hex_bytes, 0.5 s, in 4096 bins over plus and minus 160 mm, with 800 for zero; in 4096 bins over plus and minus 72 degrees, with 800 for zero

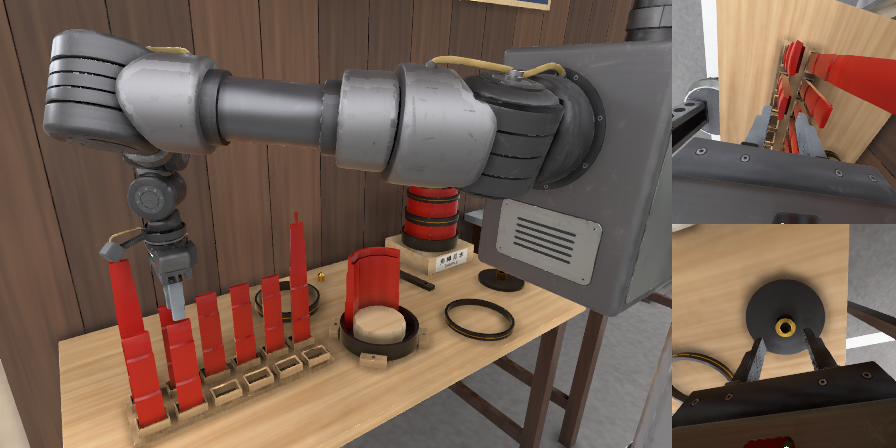R 523 554 1177, 0 100 0, 84 0 55, 54. L -284 390 639, 0 100 0, -55 0 84, 35. Base. Camera 631, 0 35 94, 100 0 0

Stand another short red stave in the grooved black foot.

8008008008008008008287FE7FEA25800800800AE8800800800
